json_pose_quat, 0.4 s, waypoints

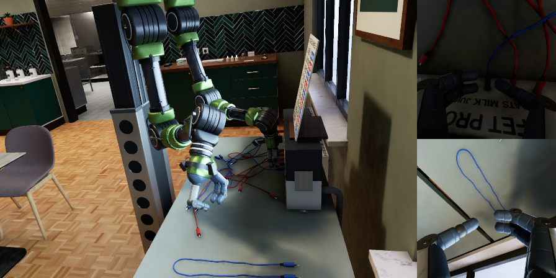R 320 -538 211, 15 -5 -99, 47 88 2, 24, tips 0 -21 129, 12 20 130, -12 20 131. L 480 0 58, 11 -11 -99, 10 99 -10, 24, tips 0 21 130, 12 -20 131, -12 -20 131. Base. Camera 510 -1214 679, -24 90 -36, 97 21 -11
{"right": {"position": [0.320, -0.538, 0.211], "rotation": [0.079, 0.241, 0.967, -0.009], "gripper": 0.024, "thumb": [0.000, -0.021, 0.129], "index": [0.012, 0.020, 0.130], "middle": [-0.012, 0.020, 0.131]}, "left": {"position": [0.480, 0.000, 0.058], "rotation": [0.056, 0.048, 0.996, -0.055], "gripper": 0.024, "thumb": [0.000, 0.021, 0.130], "index": [0.012, -0.020, 0.131], "middle": [-0.012, -0.020, 0.131]}, "base": [0.000, 0.000, 0.000]}

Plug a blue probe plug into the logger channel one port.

{"right": {"gripper": 0.025, "thumb": [0.000, -0.021, 0.130], "index": [0.012, 0.020, 0.131]}, "left": {"position": [0.465, 0.089, 0.188], "rotation": [0.079, 0.092, 0.991, -0.057], "index": [0.012, -0.021, 0.131]}}
